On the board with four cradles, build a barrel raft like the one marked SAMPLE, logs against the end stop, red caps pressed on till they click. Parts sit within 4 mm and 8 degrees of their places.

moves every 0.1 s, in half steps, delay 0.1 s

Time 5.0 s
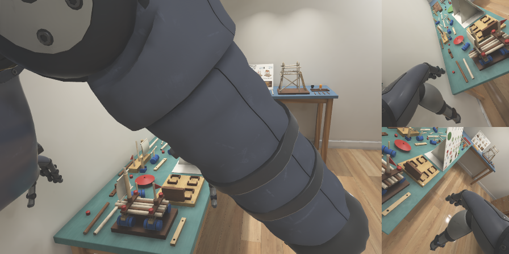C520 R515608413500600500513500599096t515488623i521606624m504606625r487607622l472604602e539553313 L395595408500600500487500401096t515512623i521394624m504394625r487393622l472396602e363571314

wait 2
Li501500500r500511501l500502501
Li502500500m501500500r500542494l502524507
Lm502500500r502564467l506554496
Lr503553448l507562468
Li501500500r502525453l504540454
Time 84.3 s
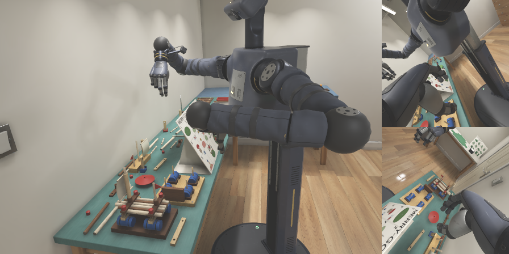C520 R469557538498600504501504400029t515525624i523569625m506569625r490540566l479539560e493542627 L527582443514592536467539414061t516491624i524415625m506415625r490460566l479461559e579551374

R443538544496450498500
R453554537496450498500
R462568532499452499500
R472580523500454500500
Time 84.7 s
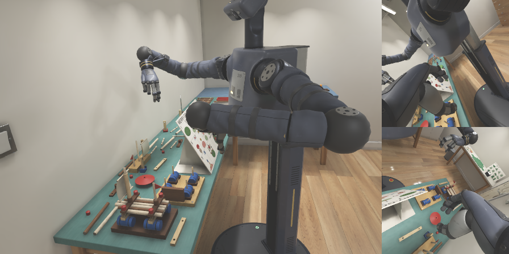C520 R458569547500600500537500407029t515525624i523569625m506569625r490540566l479539560e492548625 L527582443514592536467539414061t516491624i524415625m506415625r490460566l479461559e579551374

R481588515500458500500e488526484
R490592507500464500500e491520487
R494594503500468500500e491524484
R499594501501468501500e491530481
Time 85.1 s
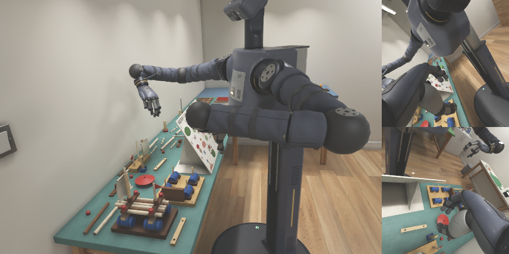C520 R455587549500600500560500420029t515525624i523569625m506569625r490540566l479539560e490552623 L527582443514592536467539414061t516491624i524415625m506415625r490460566l479461559e579551374

R500596500501468501500e493536480
R501594499500470500500e491534478
R501594499500470500500
R500594500500470500500
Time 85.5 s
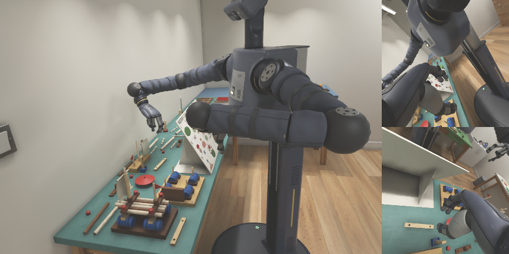C520 R455608549500600500577500436029t515525624i523569625m506569625r490540566l479539560e488559618 L527582443514592536467539414061t516491624i524415625m506415625r490460566l479461559e579551374

R500594500500470500500
R500594500501470501500
R500590500500472503500
R500574500500476500500
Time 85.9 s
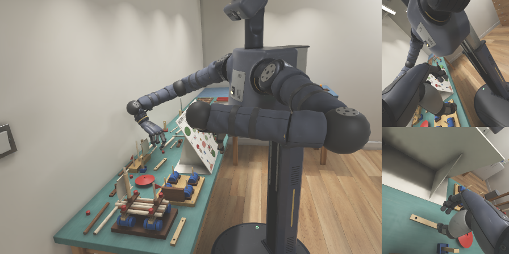C520 R455632549500600500591500458029t515525624i523569625m506569625r490540566l479539560e485570609 L527582443514592536467539414061t516491624i524415625m506415625r490460566l479461559e579551374

R500554500500482500500e493514477
R501530501
hold
hold
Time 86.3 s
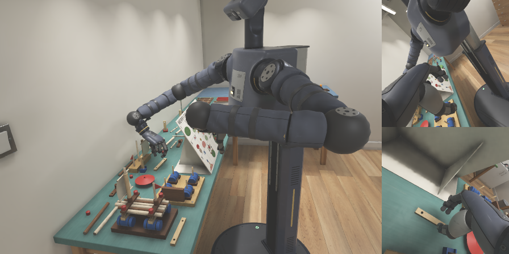C520 R455639549501600500594499466029t515525624i523569625m506569625r490540566l479539560e484572606 L527582443514592536467539414061t516491624i524415625m506415625r490460566l479461559e579551374

hold
hold
R499518499
R500538497
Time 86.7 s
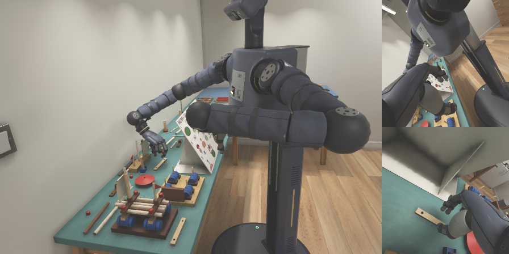C520 R455641549500600500594500465029t515525624i523569625m506569625r490540566l479539560e484573605 L527582443514592536467539414061t516491624i524415625m506415625r490460566l479461559e579551374

R500548497
R499548499t500505500i500496500m500496500
R500538500i500495500m500495500
R501522501t500505500i500495500m500495500
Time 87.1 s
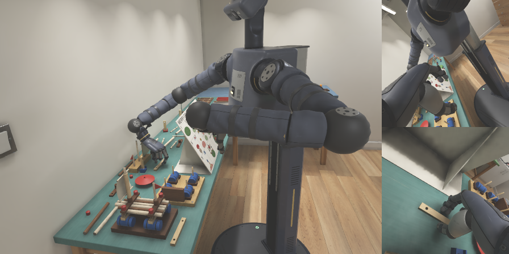C520 R455650548500600500594499465023t515528625i523566625m506566625r490540566l479539560e485577602 L527582443514592536467539414061t516491624i524415625m506415625r490460566l479461559e579551374

R501510501t500505500i500495500m500495500
Rt500504500i500495500m500495500
Rt500505500i500495500m500495500
Rt500506500i500494500m500495500
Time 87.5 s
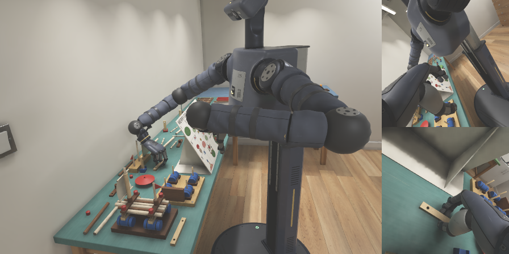C520 R455651549500600500594500465015t515531625i524560626m506560625r490540566l479539560e485577602 L527582443514592536467539414061t516491624i524415625m506415625r490460566l479461559e579551374

Rt500502500i500498500m500497500
Rt500509497i499496498m500497498r500500499l500500499
Rt501517494i499493497m499494496r500500497l500500497
Rt502523491i498491496m499492495l501500497
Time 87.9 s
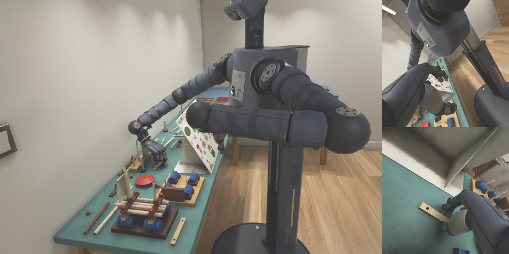C520 R455651549500600500594500465012t515532625i524558625m506559625r490540565l479539559e485577602 L527582443514592536467539414061t516491624i524415625m506415625r490460566l479461559e579551374

R503502500t502522492r500500497
R503484500i498490496m500491496r500500497l501501497
R501460501
R500436500t502520493r500500497
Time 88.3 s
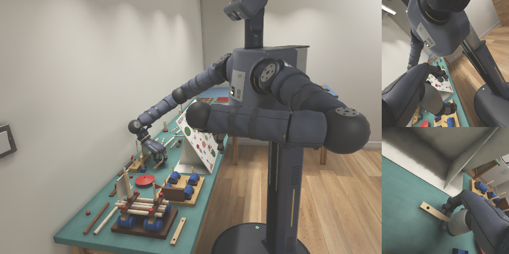C520 R455647549500600500594500465011t515533624i523559625m507559625r490540561l479540555e485576603 L527582443514592536467539414061t516491624i524415625m506415625r490460566l479461559e579551374

R500420500r500500497l500500498
R500404500e492458524
R500394500r500501497l500500498
R500396500
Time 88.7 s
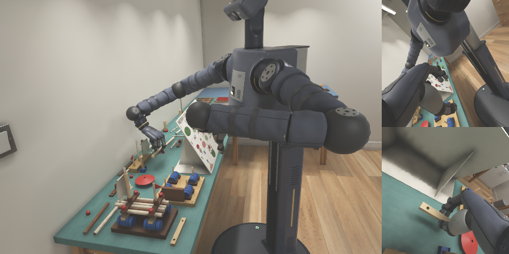C520 R455627549500600500594500465011t515533624i524559625m507559625r490540559l479540553e484567609 L527582443514592536467539414061t516491624i524415625m506415625r490460566l479461559e579551374

R500406500
R500428500r499501499l500501499
R500450500
R500476500
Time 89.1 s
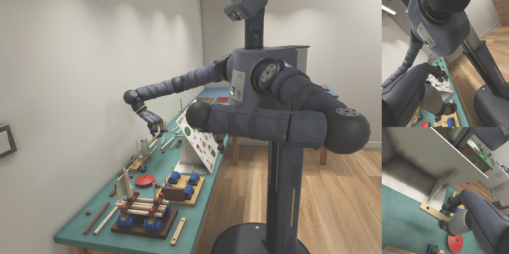C520 R455610549500600500594500465011t515533624i524559625m507559625r490542557l479541552e483562610 L527582443514592536467539414061t516491624i524415625m506415625r490460566l479461559e579551374

Rr500501499l500501499
R500500500
hold
B500500501
B498500507
B496500518
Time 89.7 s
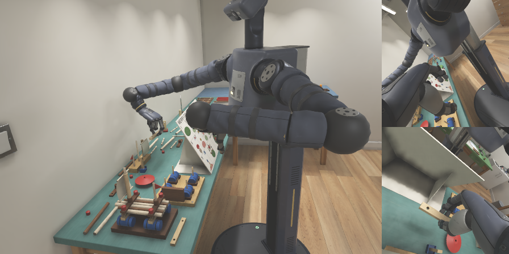C520 R455609548500600500594500466011t515533624i524559625m507559625r490542556l478542551e482562610 L527582443514592536467539414061t516491624i524415625m506415625r490460566l479461559e581551375

B493500531
R502498496 B490500543
B488499553
L504500499 B486499562
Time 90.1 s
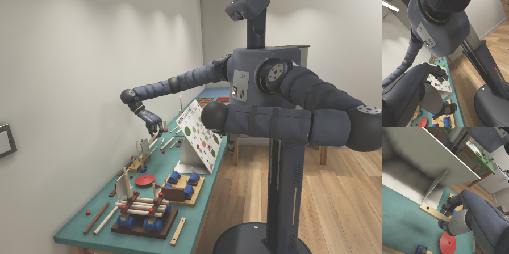C520 R455609536500600500597499476011t515533624i524559625m507559625r490542556l478542551e475562598 L538582439510592537476539411061t516491624i524415625m506415625r490460566l479461559e602551377

B484499568
B483499572
B482499574
R501500499 B482499574
